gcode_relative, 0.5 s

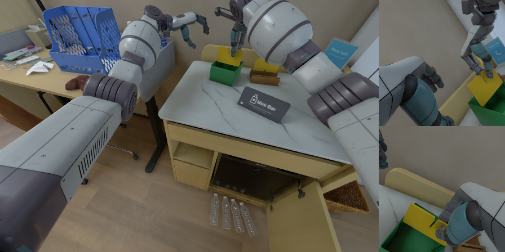R 1016 -188 1044, 7 0 -100, 89 -45 6, 0, tips 21 46 153, 28 65 155, 6 65 154. L 1076 -6 1088, 32 -56 -76, -38 66 -65, 70, tips 21 -12 153, 30 -103 154, 6 -103 155. Base. Head 3 49. Camera 227 4 1346, 66 3 -75, 5 -100 0

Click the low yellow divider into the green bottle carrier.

T1 G91 G1 X0.1 Y0.0 Z-7.4 A0.0 B-0.5 C0.0 S0.0
T2 G91 G1 X0.0 Y0.0 Z0.0 A0.0 B0.0 C0.0 S70.3
